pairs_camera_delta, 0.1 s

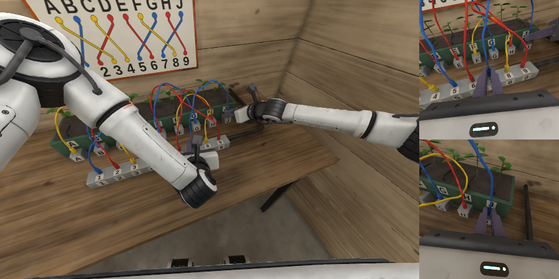R 90 -128 663, -43 -15 89, 85 -39 35, 11. L -64 18 532, -16 -32 93, 98 -14 12, 11. Base. Camera 468, 0 -67 -74

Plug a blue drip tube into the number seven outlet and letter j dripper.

R: position x=+2 y=+16 z=+13 rotation rx=-1.0 ry=+0.7 rz=+0.0 grip=-11 | L: position x=+1 y=+15 z=+11 rotation rx=-1.5 ry=+0.2 rz=+0.1 grip=-11 | base forward=+0 left=+0 turn_left=+0.0
